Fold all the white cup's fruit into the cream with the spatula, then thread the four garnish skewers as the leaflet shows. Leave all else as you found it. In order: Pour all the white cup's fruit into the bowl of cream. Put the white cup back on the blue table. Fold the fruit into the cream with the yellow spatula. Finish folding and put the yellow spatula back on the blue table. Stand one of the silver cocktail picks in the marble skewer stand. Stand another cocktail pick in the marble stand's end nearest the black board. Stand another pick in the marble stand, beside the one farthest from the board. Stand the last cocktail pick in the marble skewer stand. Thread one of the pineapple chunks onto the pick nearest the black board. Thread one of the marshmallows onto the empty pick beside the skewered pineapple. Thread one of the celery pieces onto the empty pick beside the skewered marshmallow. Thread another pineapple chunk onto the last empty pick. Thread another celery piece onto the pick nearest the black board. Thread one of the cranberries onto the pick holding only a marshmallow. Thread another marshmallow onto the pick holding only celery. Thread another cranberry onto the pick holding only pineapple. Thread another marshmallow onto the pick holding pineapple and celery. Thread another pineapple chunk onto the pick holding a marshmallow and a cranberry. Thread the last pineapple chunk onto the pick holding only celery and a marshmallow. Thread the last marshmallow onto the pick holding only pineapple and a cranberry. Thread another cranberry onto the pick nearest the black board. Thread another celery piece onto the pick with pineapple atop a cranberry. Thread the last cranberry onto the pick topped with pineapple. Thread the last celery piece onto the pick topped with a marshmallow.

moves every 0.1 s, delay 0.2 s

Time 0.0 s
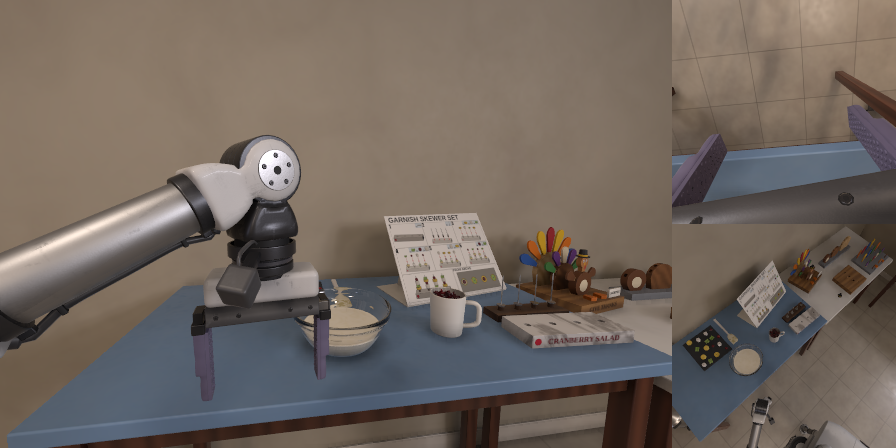C507 R480552321500600500404500473110e425537263 E484507

hold
R500499500
R500496500e500496500
R500492500e500492500
R500488500e500487500
R500485500e500484500
R500481500e500481500
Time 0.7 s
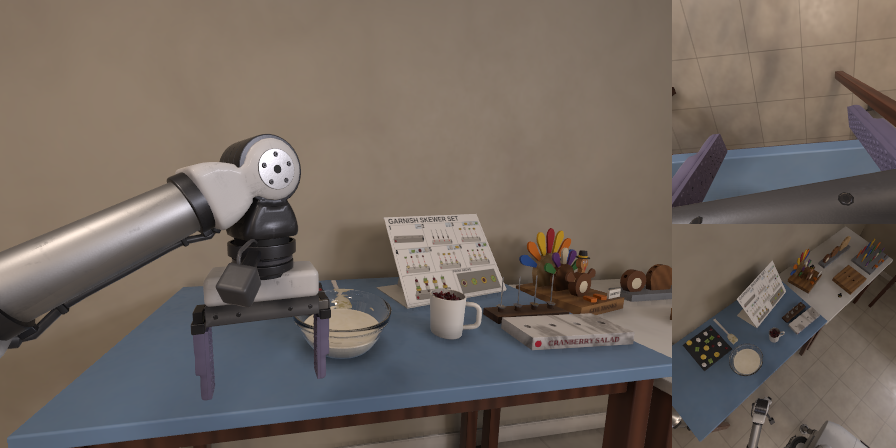C507 R480552321500600500404500473110e425536263 E484507

R500477500e501479500
R500474500e502477501
R500475500e501478501
R500479500e500479500
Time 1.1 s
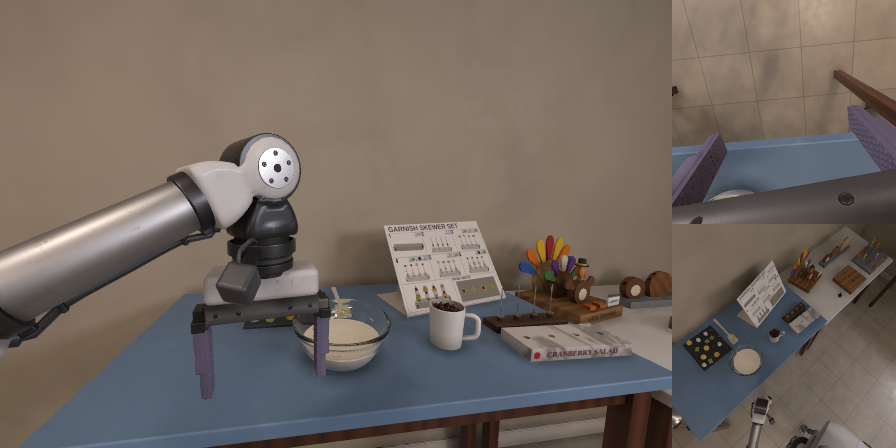C507 R480550321500600500404500473110e426537263 E484507

R500481500e499480500
R500479500e500479500
R500479500e500479500
R500479500e500479500
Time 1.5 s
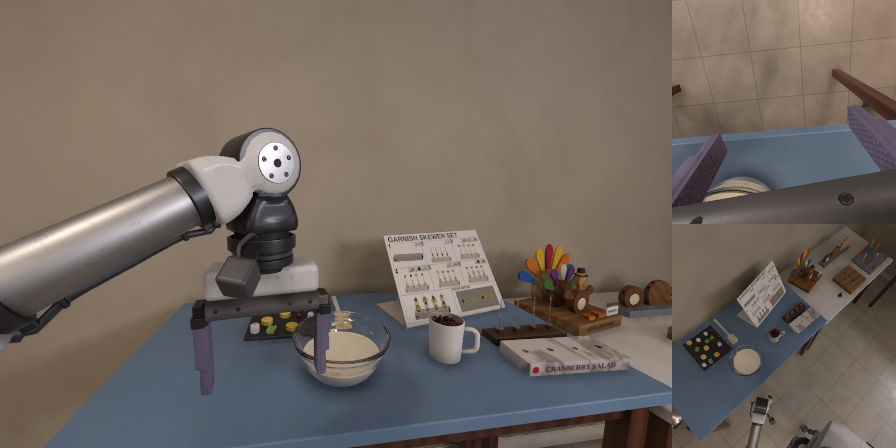C507 R480550320500600500404500473110e426536264 E484507

R500479500e500479500
R500479500e500479500
R500479500e500479500
R500479500e500479500
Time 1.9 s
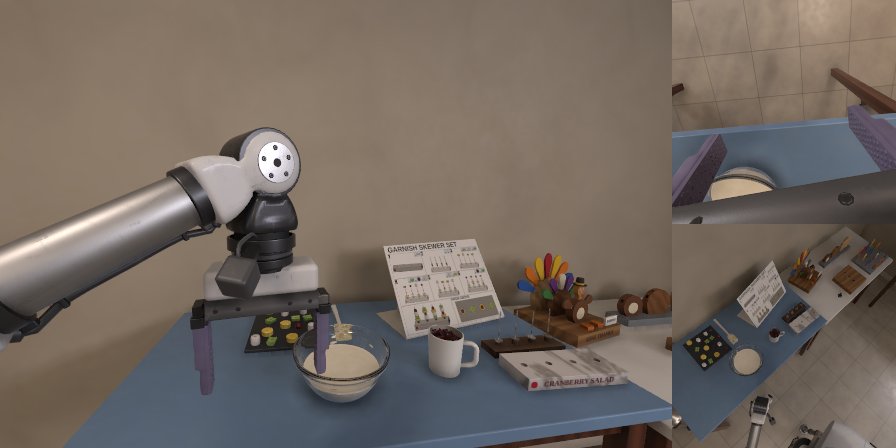C507 R480550320500600500404500473110e426535264 E484507

R500480500e500479500
R500479500e500479500
R500479500e500479500
R500479500e500479500
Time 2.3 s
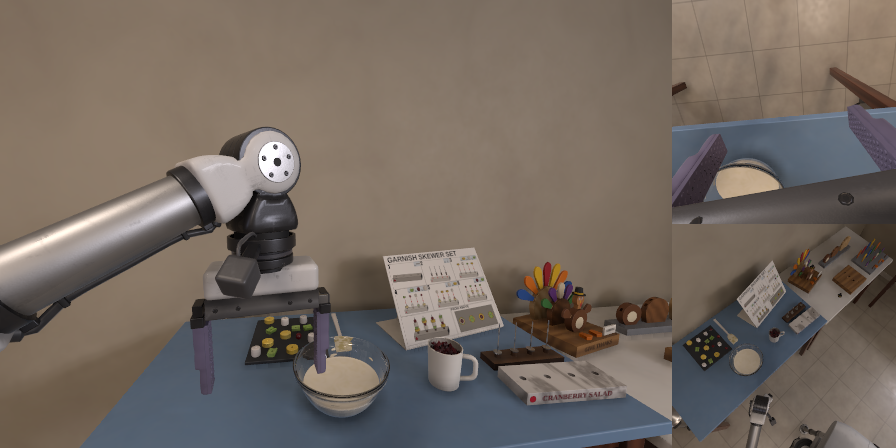C507 R480550320500600500404500473110e426535264 E484507

R500479500e500479500
R500479500e500479500
R500480500e500480500
R500482500e500481500
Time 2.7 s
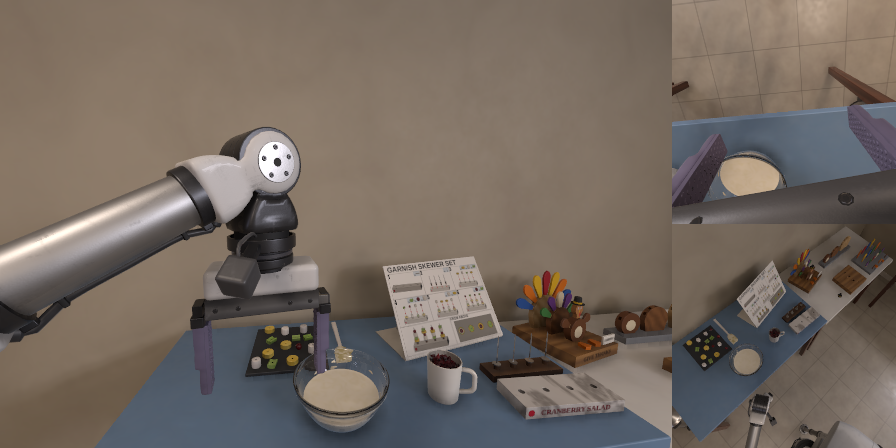C507 R480550320500600500404500473110e426535264 E484507

R500481500e500480500
R500479500e500479500
R500478500e500479500
R500479500e500480500
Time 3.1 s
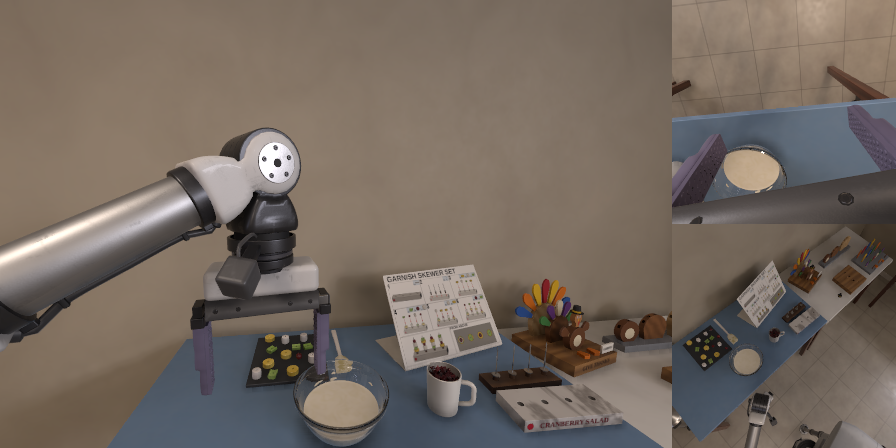C507 R480550320500600500404500473110e426537263 E484507

R500480500e500480500
R500480500e500480500
R500480500e500480500
R500481500e499480500
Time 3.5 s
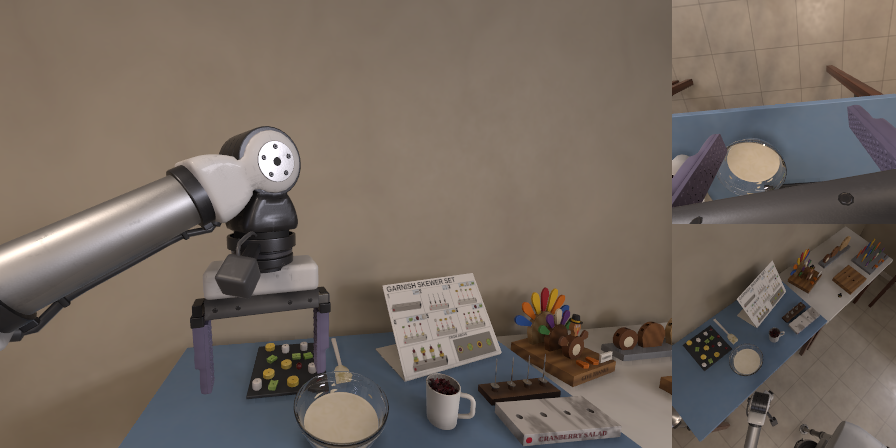C507 R480550320500600500404500473110e426536264 E484507

R500480500e499479500
R500480500e499478500
R500482500e499479499
R500485500e498482499
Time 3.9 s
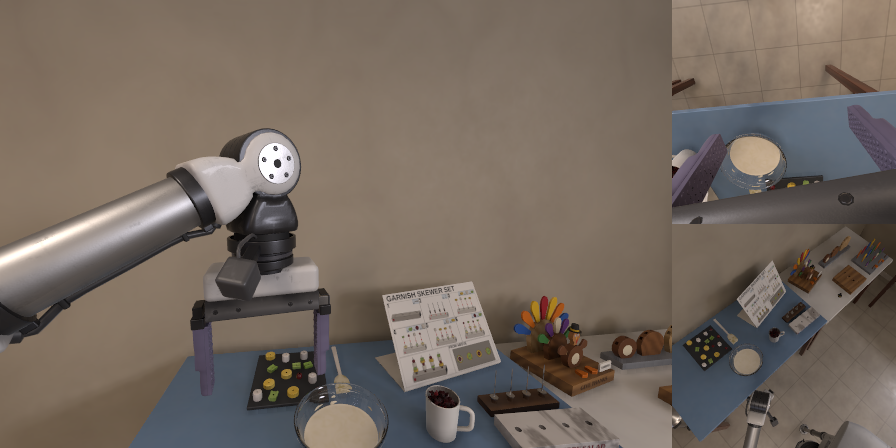C507 R480551320500600500404500473110e425536264 E484507

R500489500e499488500
R500494500e500493500
hold
hold
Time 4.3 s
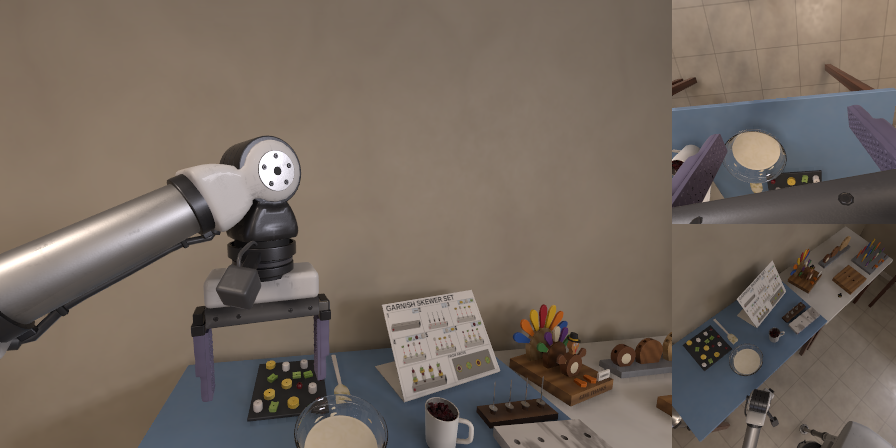C507 R480552321500600500404500473110e425537263 E484507

R500499500
B500499500
B502495499
B503489497
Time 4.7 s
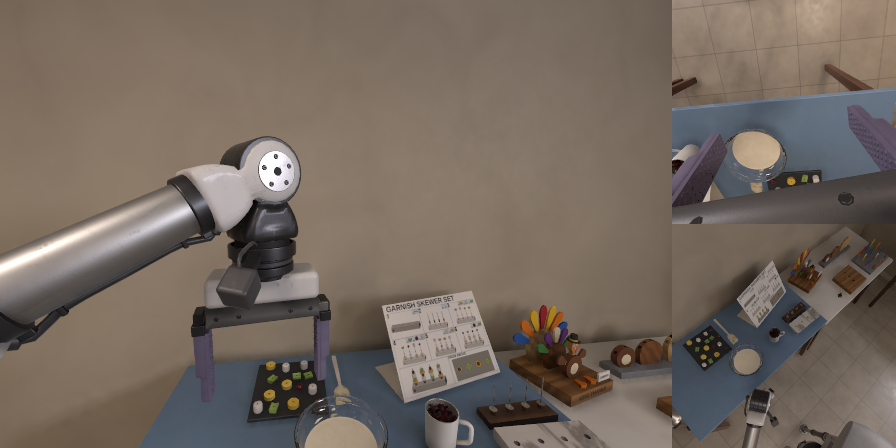C507 R480552321500600500404500473110e425537263 E484507

B505483496
B506479494
B508474493
B509470492
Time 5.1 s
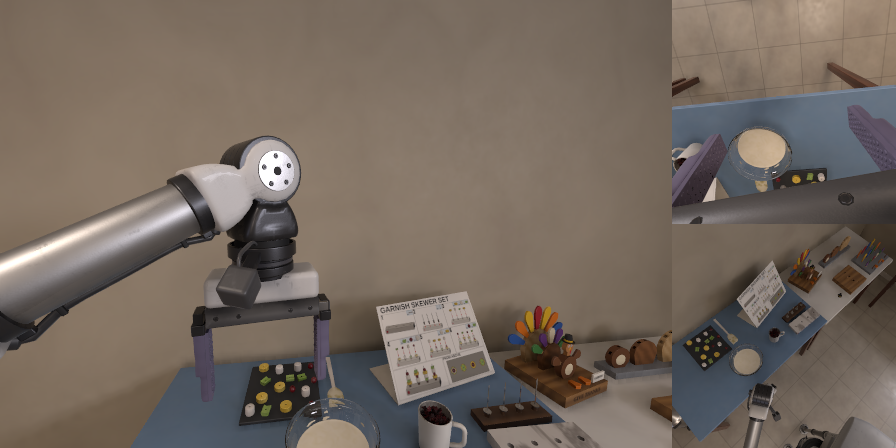C507 R480552321500600500404500473110e424537262 E484507

B510466492
B511463491
B512460490
B513458489
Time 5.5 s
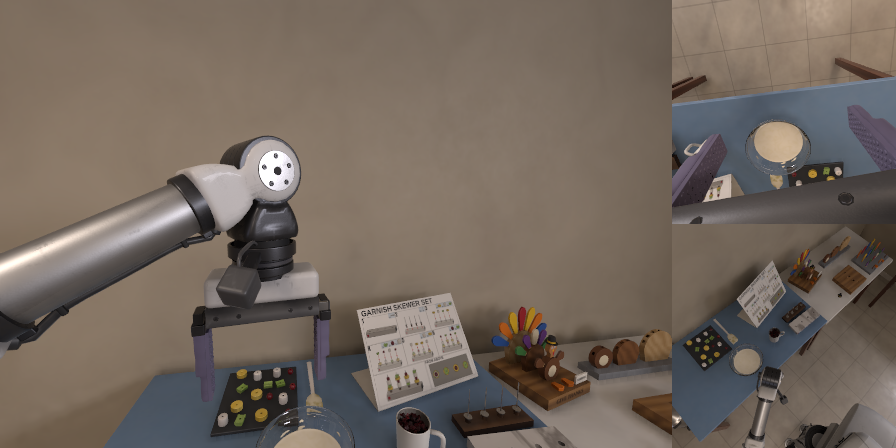C507 R480552321500600500404500473110e423537262 E484507

B513457489
B513457489
B513457489
B513457489
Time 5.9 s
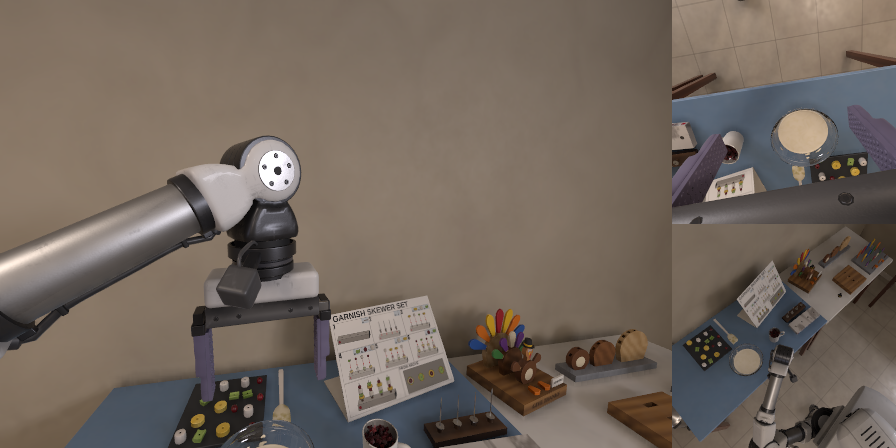C507 R480552321500600500404500473110e423537262 E484507

B512458489
B511460490
B511463491
B510467491
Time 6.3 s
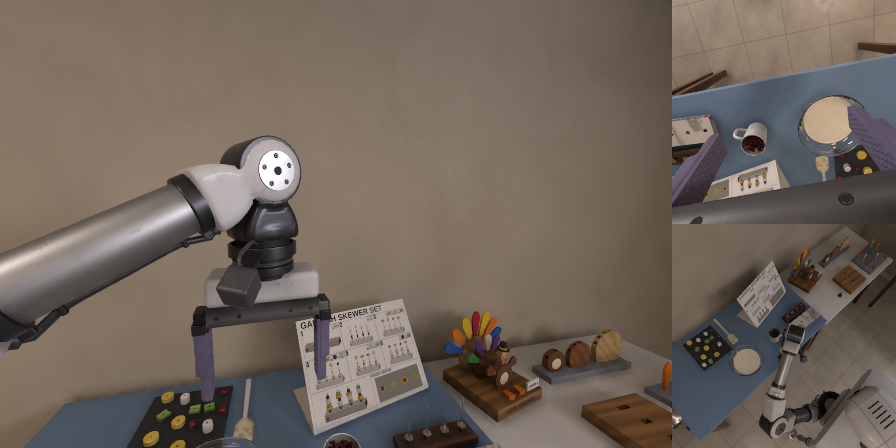C507 R480552320500600500404500473110e425537263 E484507

B509471492
B508475493
B506479495
B504484496
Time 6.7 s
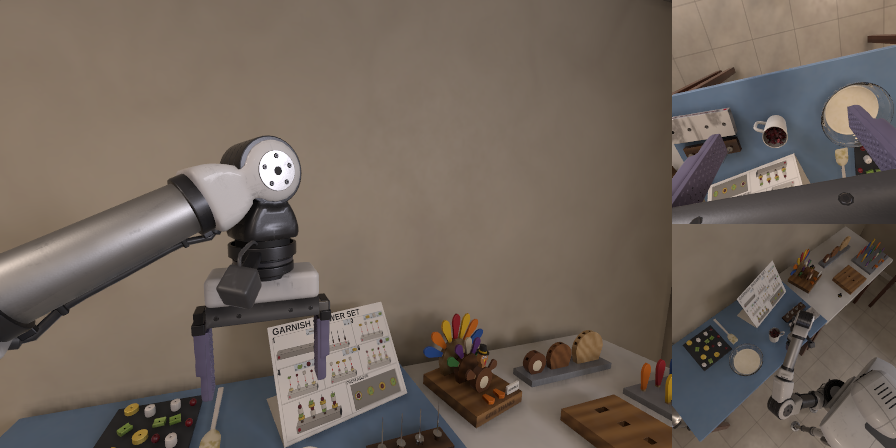C507 R480552321500600500404500473110e425537263 E484507

B503490498
B502495499
hold
hold
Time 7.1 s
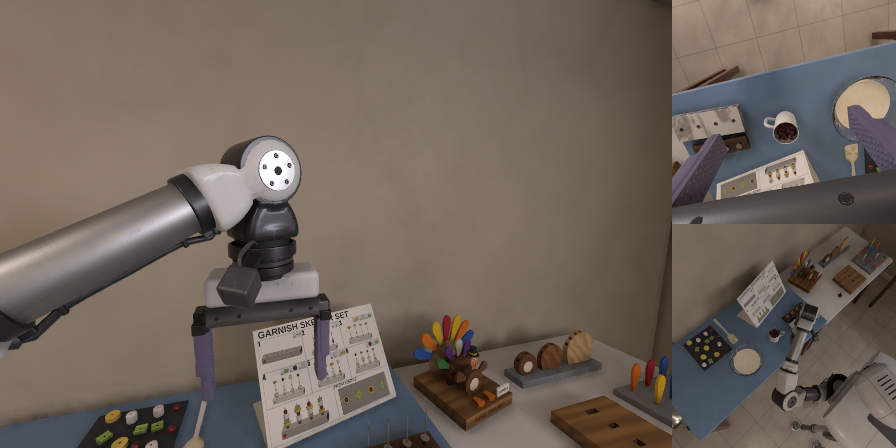C507 R480552321500600500404500473110e425537263 E484507

hold
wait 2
E503504
E514523
E534555
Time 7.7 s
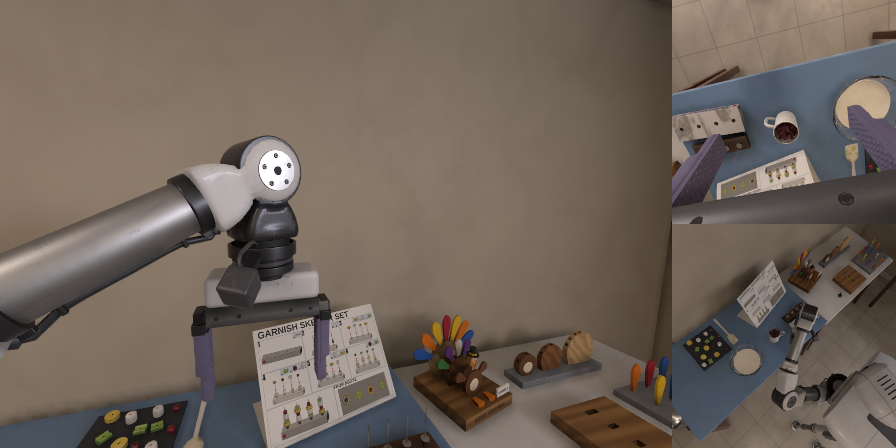C507 R480552321500600500404500473110e425537263 E484507

E555589
E570614
E575622
E569612
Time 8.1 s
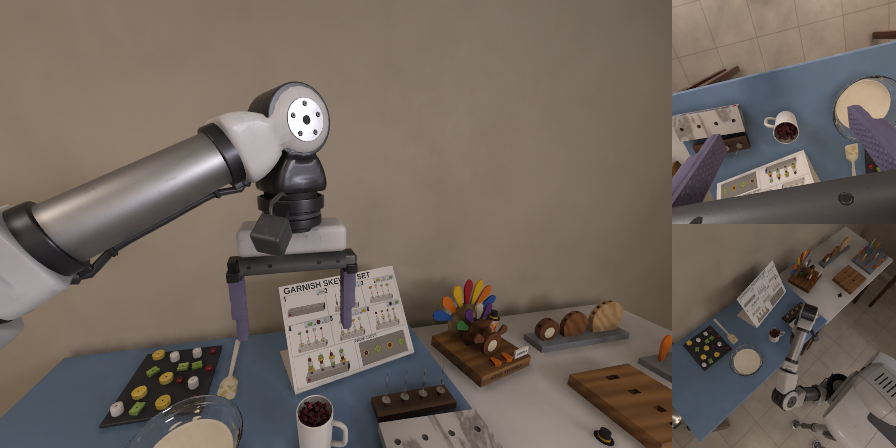C521 R494546323500600500401500487110e431532274 E493521

E552584
hold
hold
hold
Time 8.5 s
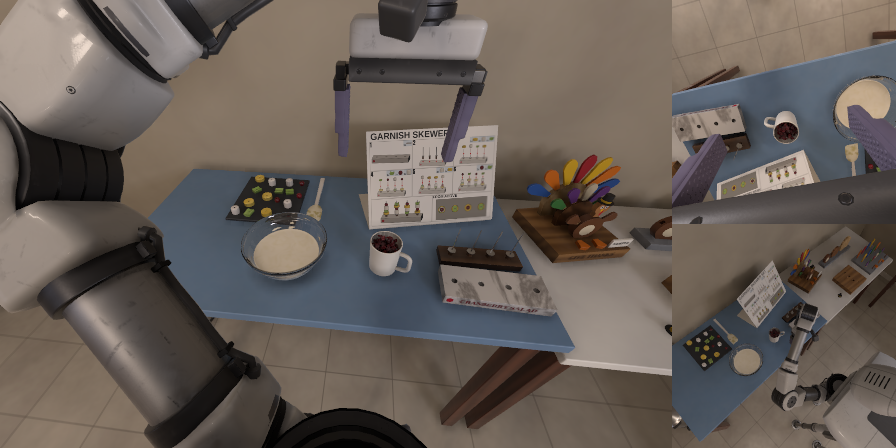C548 R522536325500600500401500516110e448522296 E509548

hold
hold
hold
hold
R500505503499498499500
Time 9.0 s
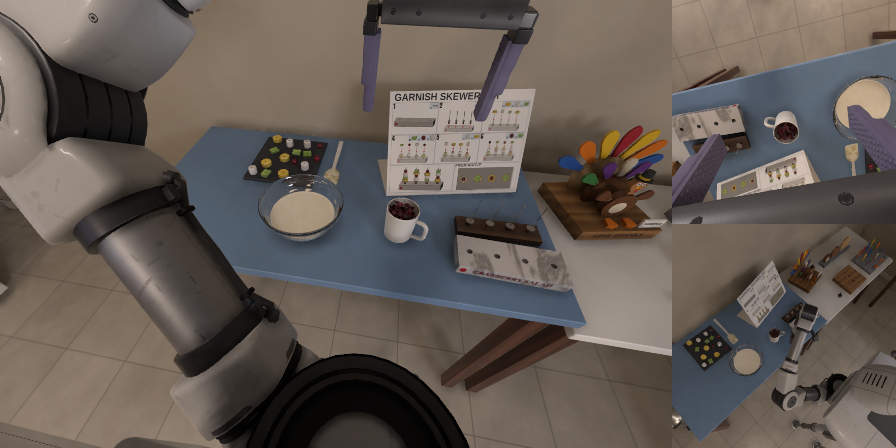C549 R523536325500600500402500518110e449521297 E510549

R500512506497495498500
R499523512493490496500
R500533518490485493500
R500543524488480491500e485524506
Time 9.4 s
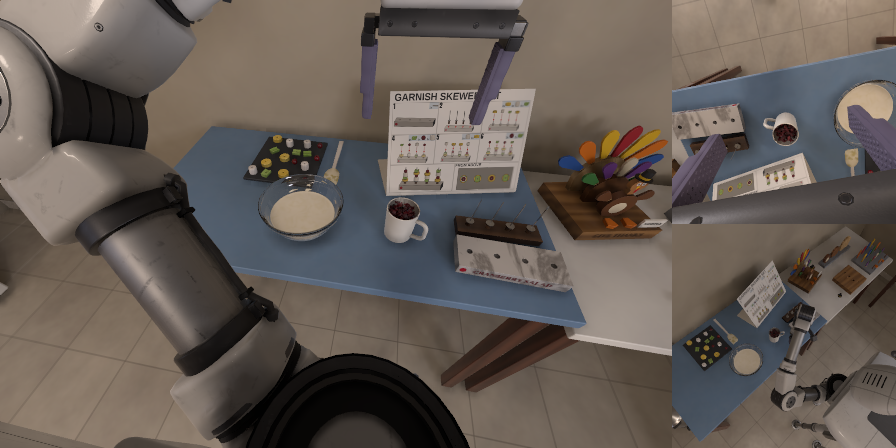C549 R523541327504600495401504510110e447524299 E510549

R500550528486477490500e483528506
R500553529485475489500e483533507
R500553530485475489500e484536507
R500553531485475489500e486538507
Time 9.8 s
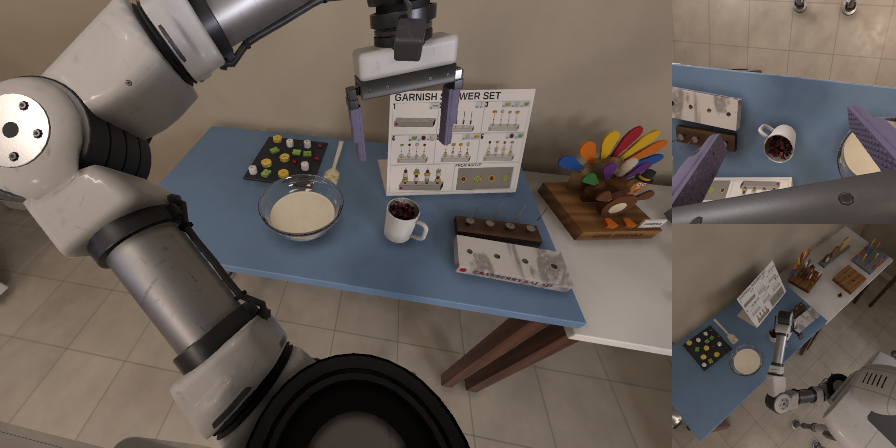C549 R524564340525594478406518471110e441536302 E510549

R501553531485475489500e487540507
R501553531485475489500e488540505
R501552532485475489500e490541504
R500552533485475489500e492541503
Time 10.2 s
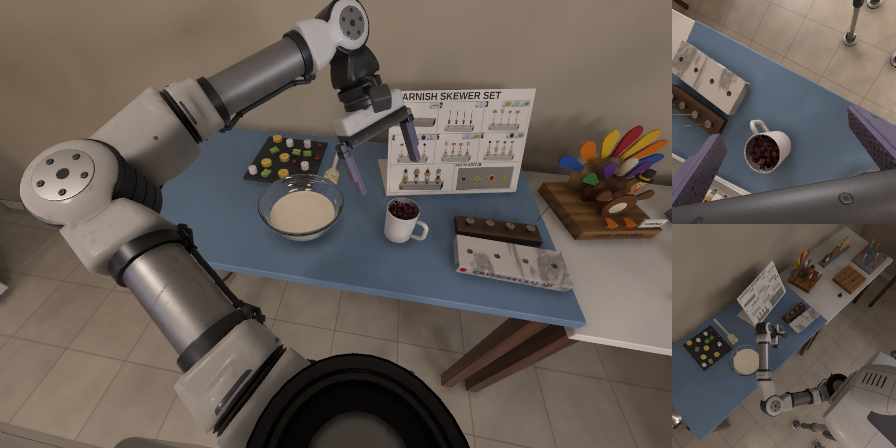C549 R524584351546584471423521439110e435552305 E510549

R500552534485475489500
R500552534485475489500
R500550533486476490500
R500545529487479491500
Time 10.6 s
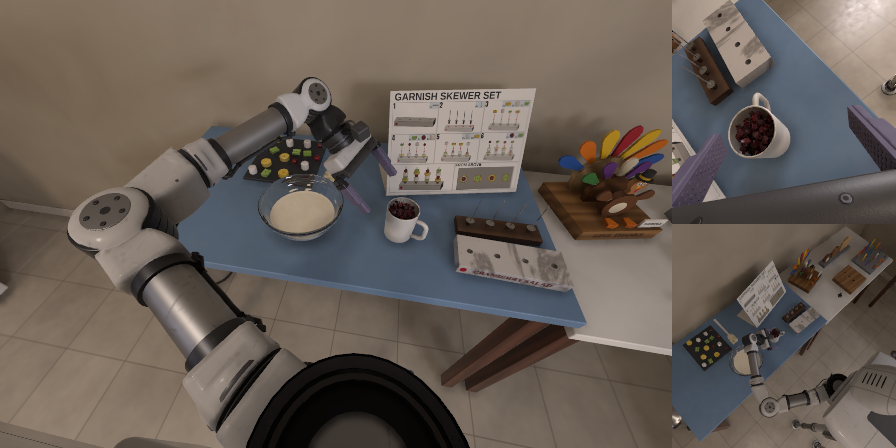C549 R524608367571566475458511410110e433571306 E510549

R500537525489482493500
R500525518493487495500
R500515511496492497500
R499507505
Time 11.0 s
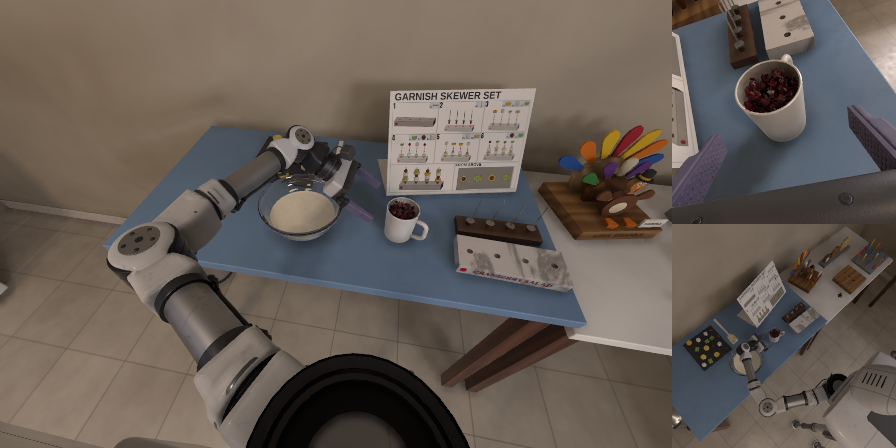C549 R524621376581556483479501402110e433585306 E510549

hold
R500500500
R500500500500499500500
hold
hold
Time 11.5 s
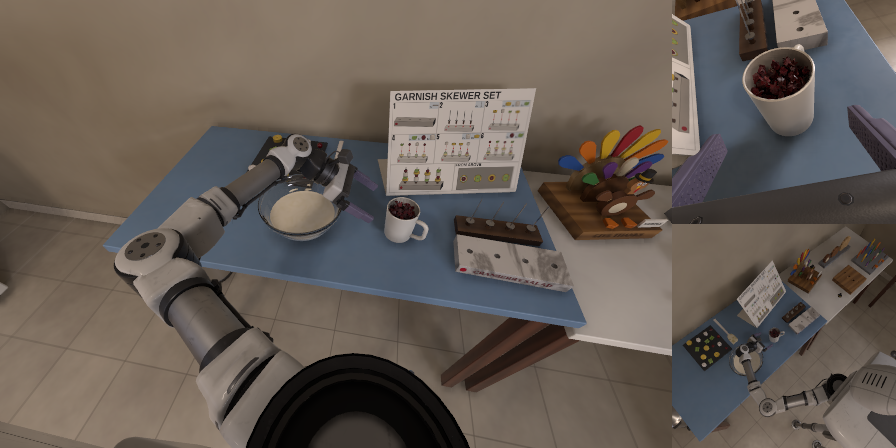C549 R524623378582555485483500402110e433586306 E510549

R506502499
R513504497
R522508494501501500500e504501504
R527511493e506503506
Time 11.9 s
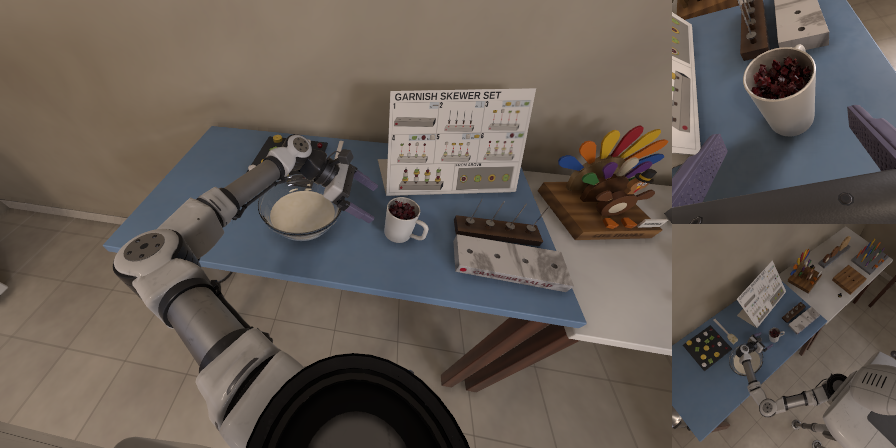C549 R525624377582555486483500401110e434587306 E510549

R529514493e508505508
R527515494e508507507
R526515495e509507508
R524515496e509509507
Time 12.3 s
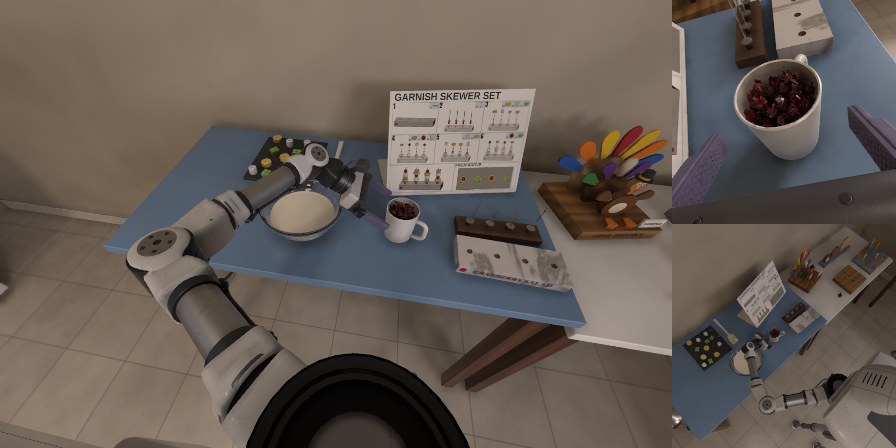C549 R538630374582555485482500402110e437589309 E510549

R519514497e508508506
R513509498e505504504
R507504498e502500502
hold
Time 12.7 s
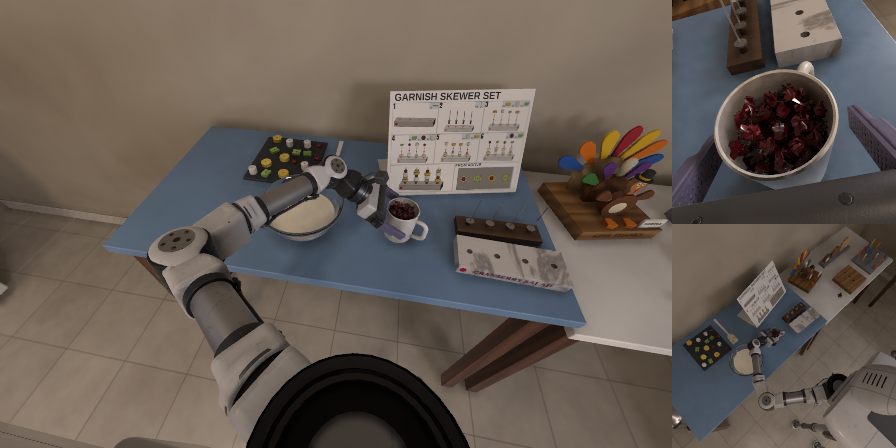C549 R546635373582555485482500402110e440592312 E510549

R500500500
R499500500500500500464
R500500500
hold
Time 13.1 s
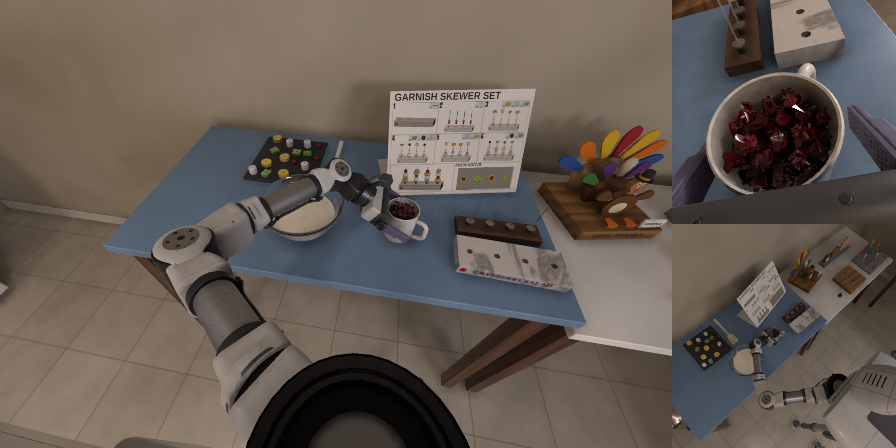C549 R547635373582555485482500402110e440591312 E510549

hold
hold
hold
hold
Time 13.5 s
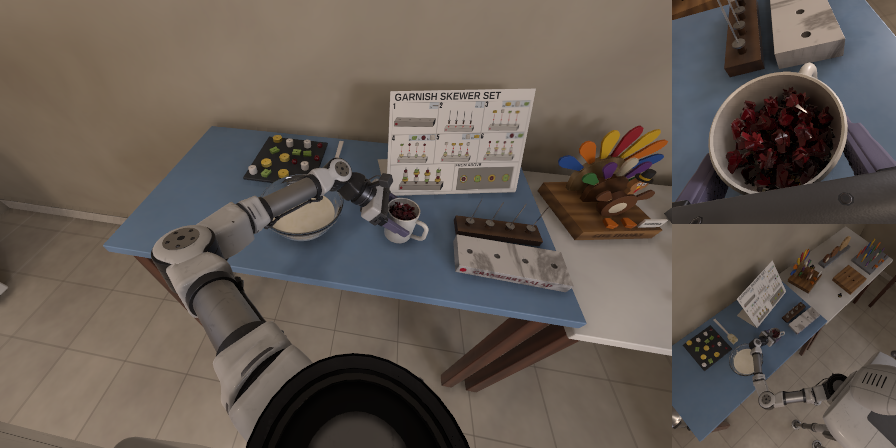C549 R547635373582555485482500402080e440591312 E510549

R500500500500500500493
R500500500500500500504
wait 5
R500494500
R499485500
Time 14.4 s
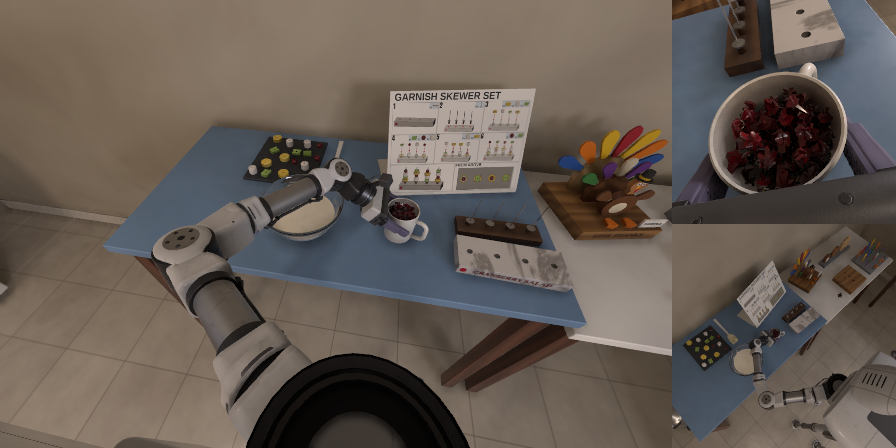C549 R547635373582555485482500402080e440591312 E510549

R497470501
R492459502501501501500
R481456504502504503500
R469458506502507505500
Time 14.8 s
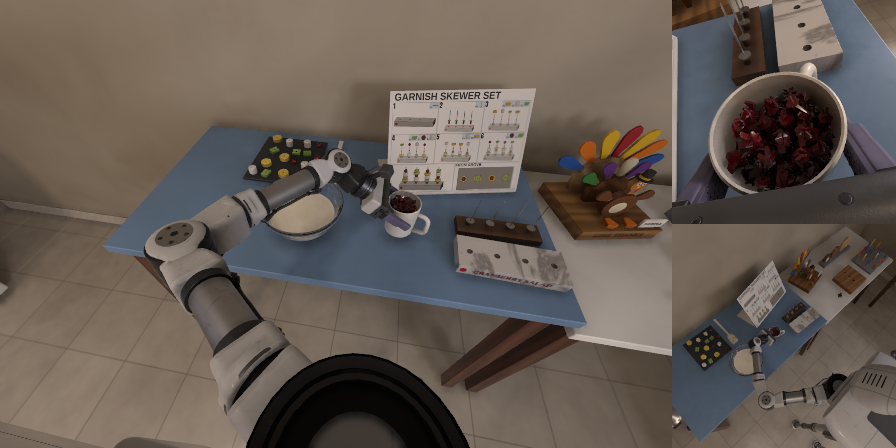C549 R545624373582555485482501402080e439585312 E510549

R458465509502508507500
R452471510502509509500e499470499
R448477510503510510500e501470500
R447480511503510510500
